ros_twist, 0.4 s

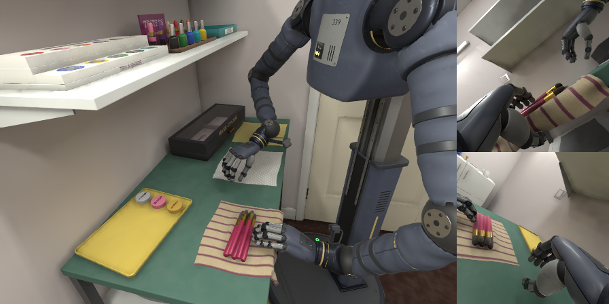R 370 -43 522, 43 26 -87, 74 45 50, 29, tips 15 24 125, 21 69 125, 4 69 125, -13 69 122, -27 71 109. L 335 181 452, 78 -38 -50, -45 21 -86, 62, tips 15 -12 125, 21 -89 126, 4 -90 125, -13 -90 121, -28 -91 109. Base. Camera 476 633 1021, -11 -86 -50, -99 16 -6

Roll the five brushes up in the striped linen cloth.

right_twist: {linear: {x: 0.000, y: 0.000, z: 0.000}, angular: {x: 0.00, y: 0.00, z: 0.00}}
right_gripper: {position: 0.030}
right_thumb: {thumb_x: 0.000, thumb_y: 0.000, thumb_z: 0.000}
right_index: {index_x: 0.000, index_y: 0.000, index_z: 0.000}
right_middle: {middle_x: 0.000, middle_y: 0.000, middle_z: 0.000}
right_ring: {ring_x: 0.000, ring_y: 0.000, ring_z: 0.000}
right_little: {little_x: 0.000, little_y: 0.000, little_z: 0.000}
left_twist: {linear: {x: -0.010, y: 0.003, z: -0.011}, angular: {x: -0.14, y: -0.26, z: 0.00}}
left_gripper: {position: 0.062}
left_thumb: {thumb_x: 0.000, thumb_y: 0.017, thumb_z: -0.001}
left_index: {index_x: 0.000, index_y: 0.000, index_z: 0.000}
left_middle: {middle_x: 0.000, middle_y: 0.000, middle_z: 0.000}
left_ring: {ring_x: 0.000, ring_y: 0.000, ring_z: 0.000}
left_little: {little_x: 0.000, little_y: 0.000, little_z: 0.000}
cmd_vel: {linear: {x: 0.000, y: 0.000}, angular: {z: 0.000}}
